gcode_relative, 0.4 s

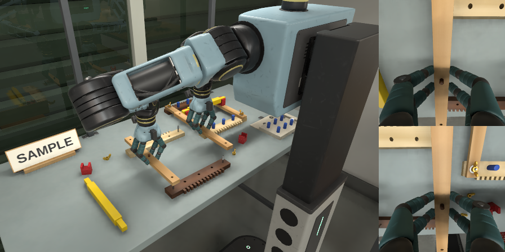R 321 53 100, 0 -1 -100, -3 -100 1, 21, tips 19 -18 130, 19 19 130, -19 19 130, -19 -18 130. L 329 284 68, 0 0 -100, -4 -100 0, 21, tips 18 18 130, 19 -19 130, -19 -19 130, -19 18 130. Base. Camera -344 686 641, 65 -56 -50, -65 -76 1

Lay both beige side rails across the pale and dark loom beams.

T1 G91 G1 X-1.5 Y4.1 Z-20.9 A0.0 B0.0 C0.0 S6.0
T2 G91 G1 X0.0 Y-0.4 Z0.1 A0.0 B0.0 C0.0 S5.9
